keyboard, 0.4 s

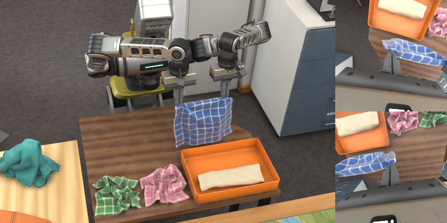R 62 1107 1277, 2 100 -8, -96 0 -28, 2. L 231 1106 1323, 2 100 -8, -96 0 -27, 2. Base. Camera 2164, 1 67 74, 100 -2 0

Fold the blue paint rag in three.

R> a1 f23 w1 i1 L> f23 w2 i1 j1 x1
